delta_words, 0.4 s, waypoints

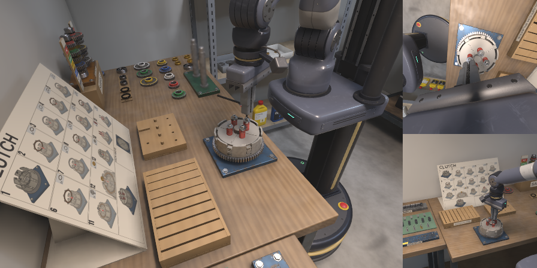R 88 327 498, 0 100 -1, -67 0 -74, 4. Base. Camera 1344, -5 63 78, 100 8 0

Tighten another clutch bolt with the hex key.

R right 1 down 6 close 4 B500500500
